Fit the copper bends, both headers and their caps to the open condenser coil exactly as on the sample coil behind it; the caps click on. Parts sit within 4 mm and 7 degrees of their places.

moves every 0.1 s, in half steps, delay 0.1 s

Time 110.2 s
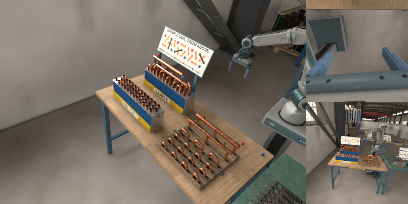C540 R656698572499600501431499573110e721609521

hold
R502500490
R506500478
R510500452
R516500426
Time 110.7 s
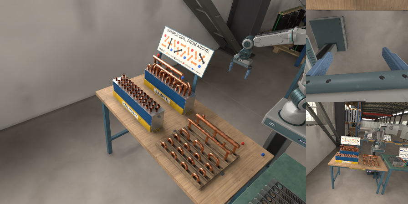C540 R656698569499600501431499573110e723609521

R520500404
R523500396
R522500395
R522500395499500498500
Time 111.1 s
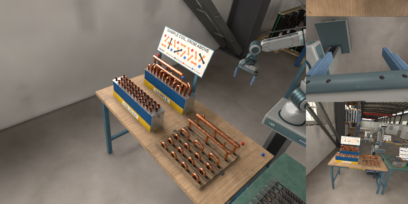C540 R660699550499600501431499573110e735607519

R524500394
R524500394
R522500395
R521500393
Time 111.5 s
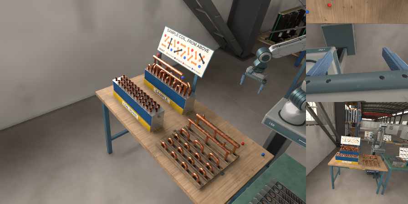C540 R665698528499600501431499573110e745606519

R521500393
R522500395
R520500404
R517500419
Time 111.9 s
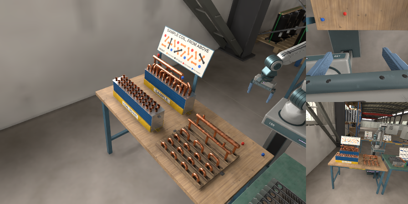C540 R670699506499600501431499573110e750607519

R513500440
R509500459
R504500479
R500500491
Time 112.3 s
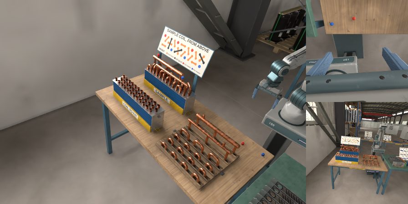C540 R672699495500600500431500573110e750607519

hold
hold
B499500499
B495500492
B487500480
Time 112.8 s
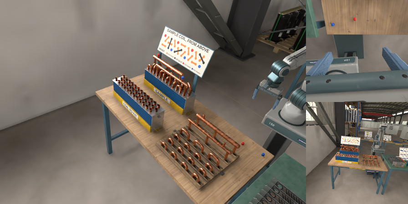C540 R672699494500600500431500573110e750607519

B477501464
R502498504 B468501450
R502498504 B461502440
B455503432
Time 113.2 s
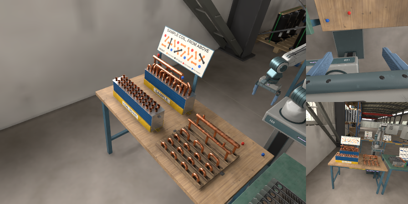C540 R676699507500600500438500578110e756607525

R501500502 B450503424
B447504421
B447504420
B448504421
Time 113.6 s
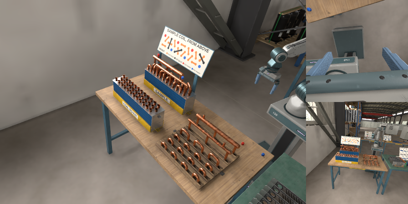C540 R689699536500600500455500589110e771607537

B451504426
B455503433
B461503442
B469502455
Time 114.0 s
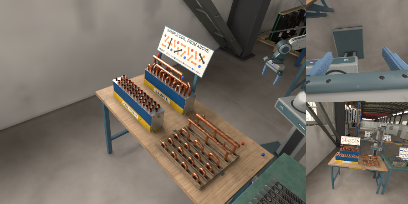C540 R709699563499600500476500597110e789607546

B477501467
R497500499 B487501482
hold
R497500497 B503501494
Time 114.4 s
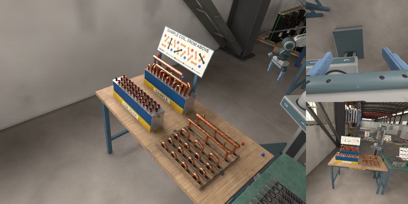C540 R722698574499600500486500599110e799607548

B509501488
B514500478
B518500469
B522500463
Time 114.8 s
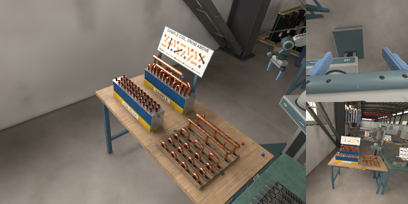C540 R719698575499600500488500599110e796607548

R501500502 B527499457
B532499449
B536498442
B539498437
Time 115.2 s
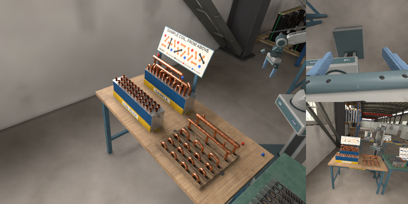C540 R712698584499600500499500600110e786607548

B543497431
B547497427
B550496423
B552496419
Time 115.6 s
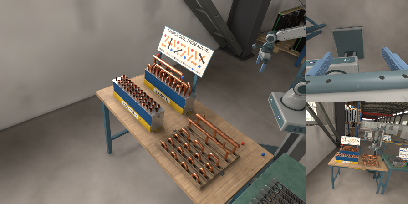C540 R702698599500600500517500599110e768607551

R501500502 B555495415
B557495414
B558494412
B559494411
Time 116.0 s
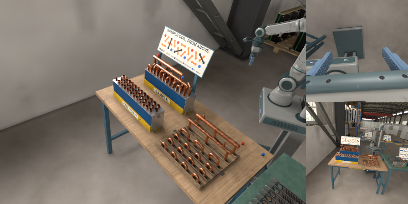C540 R694698621500600500539500592110e748607560

R503500501 B561494410
B561494412
B561494411
B560494412
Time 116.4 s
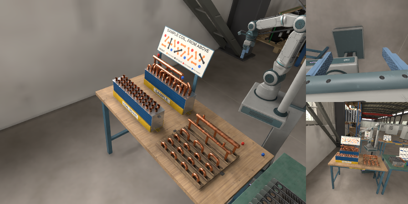C540 R691699648500600500561500579110e727607574

B560494414
B558494416
B557495418
B555495422
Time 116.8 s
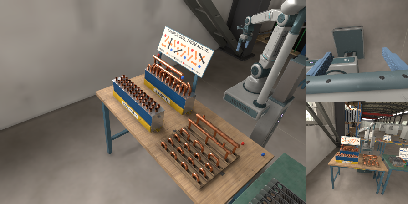C540 R695699673500600500579500561110e711607593

B552495425
B549496428
B546496434
B544496439
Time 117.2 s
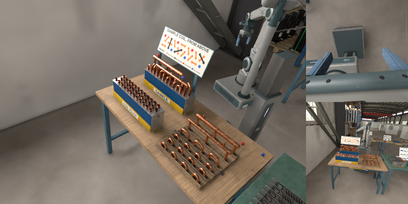C540 R704699695500600500591500542110e702607613

B540497442
R500500500 B536497450
B531498457
B527498464
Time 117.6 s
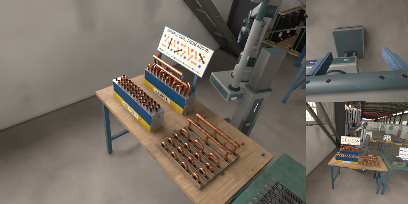C540 R714699710500600500597500525110e697607630

B523498472
B518499478
B513499485
R497498499 B508499491
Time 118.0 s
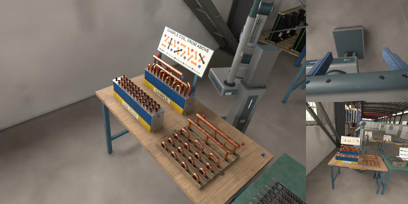C540 R721699718500600500599500515110e696607640

hold
B503499499
B506499503
B511499508
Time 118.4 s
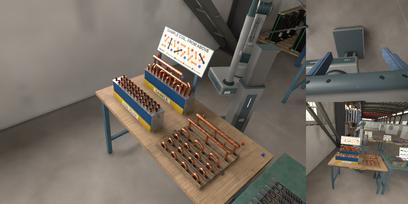C540 R721698720500600500599500514110e696607642

B516499515
B522499523
B527500530
B532501538
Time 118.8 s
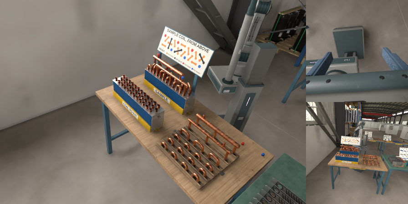C540 R719698726500600501599500515110e695607648

B537501544
R498500501 B541502547
B546503550
B550503554
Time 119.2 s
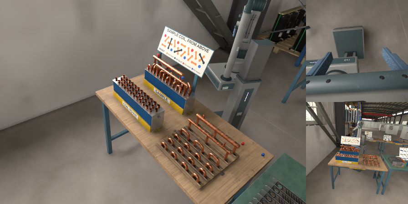C540 R709698742500600501597500523110e691607662

B554504554
B557505557
B561505559
B565505558
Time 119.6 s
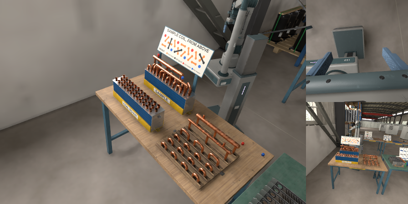C540 R690698763500600500593500537110e684607682

B568506559
B571506561
B573506561
B575506560
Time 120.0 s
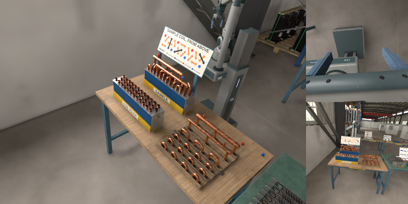C540 R663698787500600500585500552110e671607705

B576506563
B577506562
B579506562
B580506564
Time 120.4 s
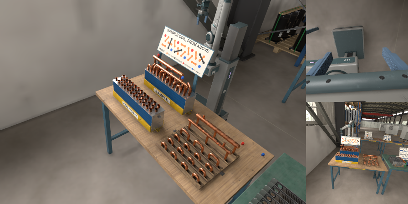C540 R629698808500600500575500567110e651607729

B580506564
B580506564
B580506564
B579506564
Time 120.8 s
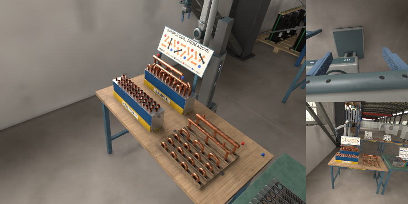C540 R589698823500600500561500580110e626607750

B578506563
B577506561
B575505559
B573505556
